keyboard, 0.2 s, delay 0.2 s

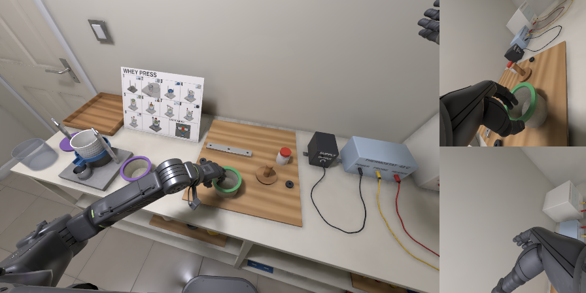R 335 50 370, -24 0 97, 92 33 23, 81, tips 13 -10 103, 18 89 104, 3 90 105, -11 90 102, -24 88 86. L -15 529 300, 8 98 17, -81 16 -56, 28, tips 12 -19 105, 20 -60 106, 5 -60 105, -8 -34 56, -18 -33 50. Base. Camera 1494, 0 75 66, 100 0 0

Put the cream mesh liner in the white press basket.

L> a1 f5 x1
